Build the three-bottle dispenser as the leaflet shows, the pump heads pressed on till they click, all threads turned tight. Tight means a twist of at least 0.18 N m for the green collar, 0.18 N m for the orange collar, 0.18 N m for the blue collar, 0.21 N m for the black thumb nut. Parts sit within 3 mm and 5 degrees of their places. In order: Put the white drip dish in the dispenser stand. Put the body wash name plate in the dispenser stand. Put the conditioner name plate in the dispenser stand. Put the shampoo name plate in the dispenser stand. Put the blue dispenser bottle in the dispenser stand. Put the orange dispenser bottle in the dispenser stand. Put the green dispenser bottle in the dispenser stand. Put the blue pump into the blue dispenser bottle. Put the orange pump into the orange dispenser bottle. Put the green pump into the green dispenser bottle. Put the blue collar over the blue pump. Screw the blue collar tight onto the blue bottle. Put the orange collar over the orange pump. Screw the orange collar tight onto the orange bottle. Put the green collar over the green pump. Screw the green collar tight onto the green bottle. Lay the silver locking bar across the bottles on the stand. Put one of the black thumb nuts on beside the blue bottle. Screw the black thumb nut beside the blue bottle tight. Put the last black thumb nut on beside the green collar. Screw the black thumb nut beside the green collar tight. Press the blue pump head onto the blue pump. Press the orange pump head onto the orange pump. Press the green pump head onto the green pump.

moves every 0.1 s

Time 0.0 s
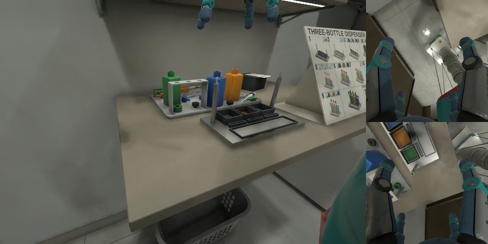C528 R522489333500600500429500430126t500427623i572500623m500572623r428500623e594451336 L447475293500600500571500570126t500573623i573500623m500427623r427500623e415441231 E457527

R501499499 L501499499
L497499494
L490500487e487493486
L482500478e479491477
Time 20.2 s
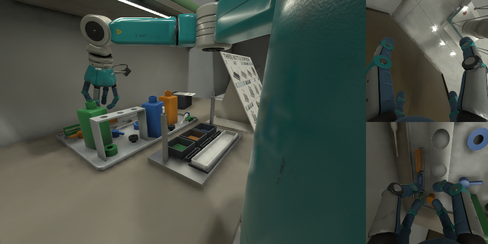C522 R429531367473595517516521404031t500478623i522500623m500522623r478500623e520479358 L393485174500600500548500587126t500573623i573500623m500427623r427500623e422451111 E440520

R462512510496501493500
R476514505497501495500
R488514502499501497500
R497509502500500499500
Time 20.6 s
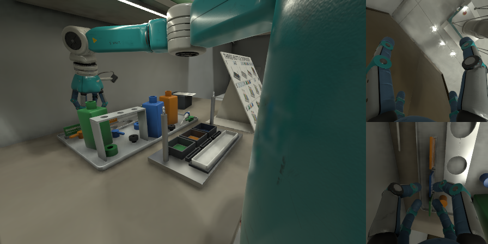C522 R420537368480597514516517403031t500478623i522500623m500522623r478500623e503482350 L393485174500600500548500587126t500573623i573500623m500427623r427500623e422451111 E440520

R500502501500500500500
R501499500
hold
hold
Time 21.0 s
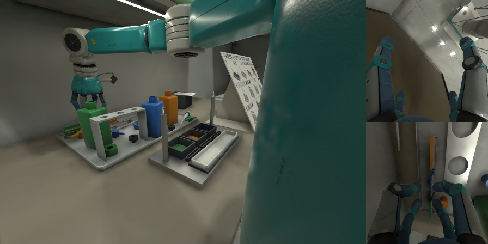C522 R420537368480597513516517403031t500478623i522500623m500522623r478500623e502483349 L393485174500600500548500587126t500573623i573500623m500427623r427500623e422451111 E440520

hold
hold
hold
hold
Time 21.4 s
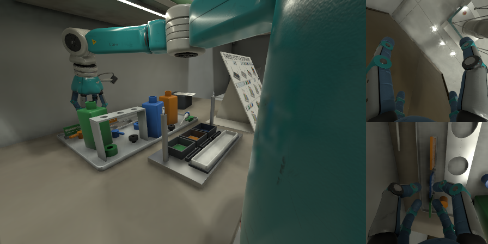C522 R420537369480597513516517403031t500478623i522500623m500522623r478500623e502483349 L393485174500600500548500587126t500573623i573500623m500427623r427500623e422451111 E440520

R502505500t500505500i495500500m500495500r504500500
R502512499500499500500
R501515499t500505500i495500500m500495500r504500500
R500512500t500505500i494500500m500494500r504500500
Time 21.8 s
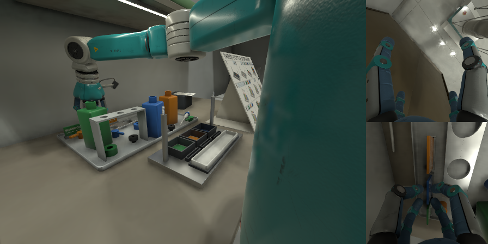C522 R420543368480597513517517403021t500483623i518500623m500518623r481500623e502485349 L393485174500600500548500587126t500573623i573500623m500427623r427500623e422451111 E440520

R500509499t500505500i495500500m500495500r504500500
R501506499t500505500i494500500m500494500r504500500
R501503500t500505500i494500500m500494500r504500500
Rt500505500i494500500m500494500r504500500
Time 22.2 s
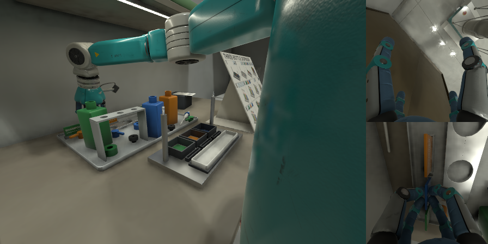C522 R420546368480597513517517403009t500489623i512500624m500512624r486500623e502487349 L393485174500600500548500587126t500573623i573500623m500427623r427500623e422451111 E440520

Ri494500499m500494499r505500500
Rt500500499i499500499m500499499r505500500
Rr505500500
Rt500505498i493500497m500493497r504500498
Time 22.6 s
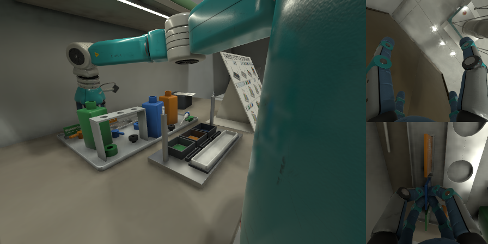C522 R420546368480597513517517403009t500489623i511500624m500511624r489500624e502487349 L393485174500600500548500587126t500573623i573500623m500427623r427500623e422451111 E440520

Rt500510495i486500493m500486493r509500494
Rt500514493i481500489m500481489r514500490
Ri481500489m500481489r515500491
Rr513500492
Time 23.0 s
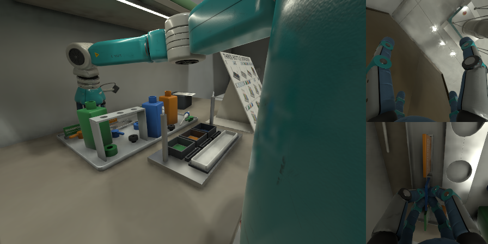C522 R420546368481597513517516403004t500491623i509500623m500509623r491500622e502487349 L393485174500600500548500587126t500573623i573500623m500427623r427500623e422451111 E440520

R499496500
R500488500
R503479499501500502500
R514473494503499505500
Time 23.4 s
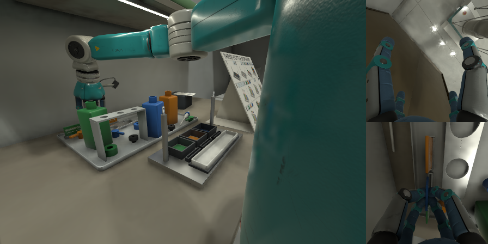C522 R421540368479597514517518403003t500491623i508500623m500508623r491500622e504485350 L393485174500600500548500587126t500573623i573500623m500427623r427500623e422451111 E440520

R529473489504499506500
R540474489504499507500
R544476489504498507500
R546478489505498507500
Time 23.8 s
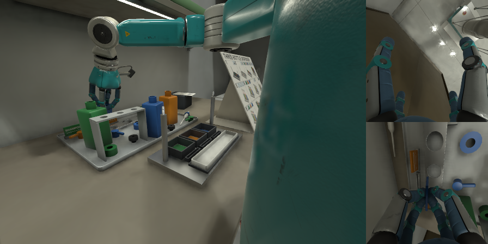C522 R438530364468593520517526405003t500491623i508500623m500508623r491500622e525479359 L393485174500600500548500587126t500573623i573500623m500427623r427500623e422451111 E440520

R547478489504499506500
R546477490503499504500
R546476490502499502500
R544474492t500511494m501483490
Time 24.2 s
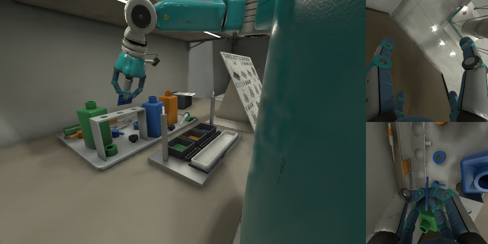C522 R458520361463590523516531406003t500491623i508500623m500508623r491500622e548470362 L393485174500600500548500587126t500573623i573500623m500427623r427500623e422451111 E440520

R543473493498499498500m501483490
R544475494497499496500m501483490
R546481494496500495500m501483490
R548492494494500494500m502483490
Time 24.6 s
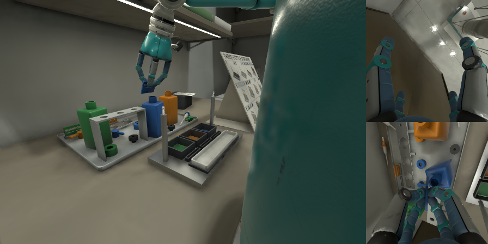C522 R478511359468593519518526405003t500491623i508500623m500508623r491500622e566459357 L393485174500600500548500587126t500573623i573500623m500427623r427500623e422451111 E440520

R549503494493500493500m502483490
R549512494493500493500m502483489
R547518494493500493500m502483489
R545521494493501493500m502483489
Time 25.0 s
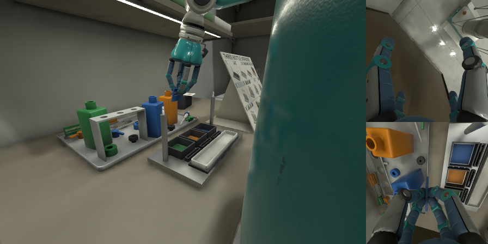C522 R499518356478597509520514403003t500491623i508500623m500508623r491500622e580449348 L393485174500600500548500587126t500573623i573500623m500427623r427500623e422451111 E440520

R544522495492501493500m502483489
R544524495492501493500m502483489e515490484
R543525495492501492500m502483489
R539525495493501493500t501511494m502483489r512500493
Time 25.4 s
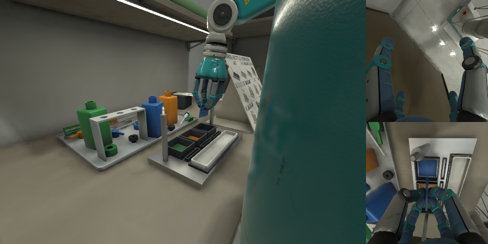C522 R518529354489599498519500402003t500491623i508500623m500508623r491500622e587444340 L393485174500600500548500587126t500573623i573500623m500427623r427500623e422451111 E440520

R533525496493500493500t501511494m502483489
R521522498495500495500t501511494m502483489
R510518499497500497500t501511494m502483489
R503510500t501511494m502483489
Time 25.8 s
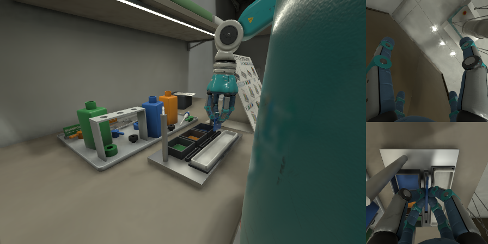C522 R526538353495600492519493402003t500491623i508500623m500508623r491500622e587444340 L393485174500600500548500587126t500573623i573500623m500427623r427500623e422451111 E440520

Rt501511494m502483489
Rt501511494m502483490
Rt501511494m502483490
Rt501511494m503483489
Rt501511494m503483489
Rt501511494m503483489
R500499499t501511494m503483489
Rt501511494m503483489
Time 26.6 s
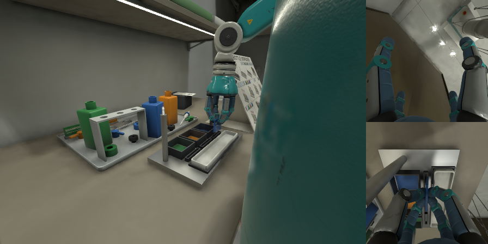C522 R526539353495600492519493402003t500491623i508500623m500508623r491500622e587445341 L393485174500600500548500587126t500573623i573500623m500427623r427500623e422451111 E440520

Rt501511494m503483489
R500499500t501511494m503483489
Rt501511494m503483490
R500500500t501511494m503483490
R500501501t501511494m503483490
R499502501t501511494m503483489
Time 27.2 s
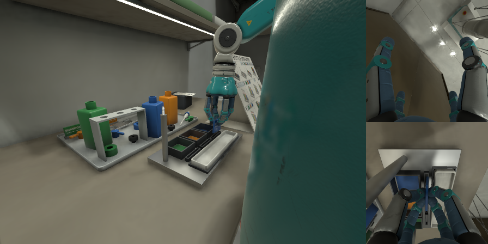C522 R525539354495600492519493402003t500491623i508500623m500508623r491500622e587445341 L393485174500600500548500587126t500573623i573500623m500427623r427500623e422451111 E440520

R499502501t501511494m503483489
R499501501t501511494m503483489r511500494
R500502500t501511494m503483489
R500502500t501511494m503483489
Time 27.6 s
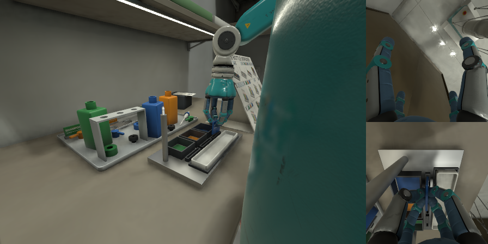C522 R525541354495600492519493402003t500491623i508500623m500508623r491500622e586446342 L393485174500600500548500587126t500573623i573500623m500427623r427500623e422451111 E440520

R501502500t501511494m503483490
R501502500502500499500t501511494m503483490
R501502499505500499500t501511494m503483490
R500501498507499498500t501511494m503483489
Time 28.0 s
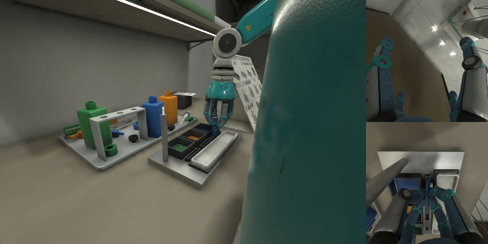C522 R525542354496600497519497402003t500491623i508500623m500508623r491500622e586446343 L393485174500600500548500587126t500573623i573500623m500427623r427500623e422451111 E440520

R500501497508499497500t501511494m503483489
R499502497506499498500t501511494m503483489
R500502499t501511494m503483489
R500502499501500500500t501511494m503483489
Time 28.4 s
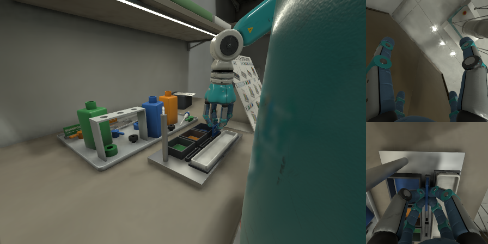C522 R525543353499600503520504402003t500491623i508500623m500508623r491500622e585447344 L393485174500600500548500587126t500573623i573500623m500427623r427500623e422451111 E440520

R500502500t501511494i482499489m503483489
R500501500t501511494m503483489
Rt501511494m503483489r511499494
Rt501511494m503483489r511499494
Rt501511494i482499489m503483489r511499494
Rt501511494i482499489m503483489r511499494
Rt500506497i491500495m502491495r506500497
Rt500501500i499500500m500499500r501500500
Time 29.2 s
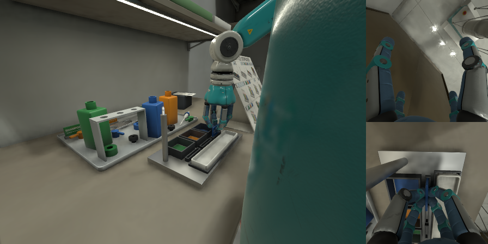C522 R525544353499600504520504402005t500491624i510500624m500509624r490500622e584447344 L393485174500600500548500587126t500573623i573500623m500427623r427500623e422451111 E440520

Rt500498500i501500500m500501500r498500500
Rt500497500i502500500m500502500r497500500
Rt500496499i503500499m500503499r496500499
Rt500492499i509500499m500509499r491500500
Rt500487500i514500499m500514499r487500501
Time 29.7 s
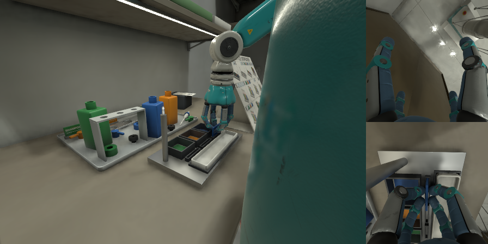C522 R525544353499600504520504402016t500485622i514500623m500514623r484500622e584447344 L393485174500600500548500587126t500573623i573500623m500427623r427500623e422451111 E440520

Rt500487500i511500500m500511500r491500501
Rt500494500i506500500m500506500r494500501
Rt500500501m500502501r496500502
Rr496500501
Rt500502500r496500501
R500494499r495500502
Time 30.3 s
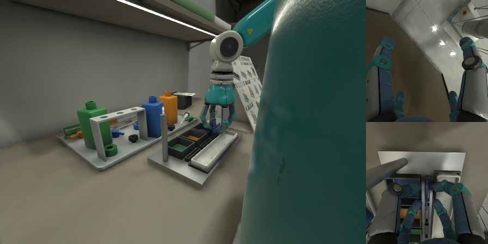C522 R525544353499600504520504402032t500478623i523500623m500523623r478500622e584447344 L393485174500600500548500587126t500573623i573500623m500427623r427500623e422451111 E440520

R499485499
R491477502501499503500r500500501
R477473507502499508500r503500499
R466474514502499511500r503500499
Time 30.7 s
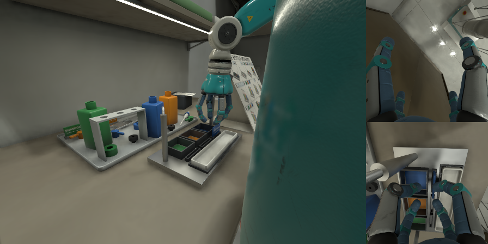C522 R520535354493600505520507402031t500478623i523500623m500523623r476500624e586445342 L393485174500600500548500587126t500573623i573500623m500427623r427500623e422451111 E440520

R460478521501499511500
R456480525500500512500
R456481526500500512500
R456482526501500512500
